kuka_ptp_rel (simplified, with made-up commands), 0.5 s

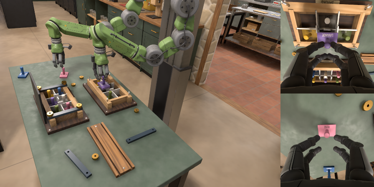R joints 18 15 37 50 135 127 54, 561 -355 89, 0 0 -100, 45 89 0, 36, tips 19 -26 146, 18 26 146, -18 25 146, -18 -25 147. L joints -29 -9 50 76 108 161 47, 431 3 140, 0 1 -100, 0 100 1, 13, tips 19 14 146, 18 -14 146, -18 -6 144, -18 6 144. Torso joints 828. Base. Camera 838 912 697, -51 -66 -55, -82 56 9

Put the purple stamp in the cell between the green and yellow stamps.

R: PTP_REL {A1 0.00, A2 0.05, A3 -0.09, A4 -0.03, A5 0.06, A6 -0.10, A7 0.06}
R: GRIP(35.6)
L: PTP_REL {A1 -0.32, A2 0.39, A3 -4.85, A4 2.56, A5 7.20, A6 -7.82, A7 7.43}
L: GRIP(0.0)
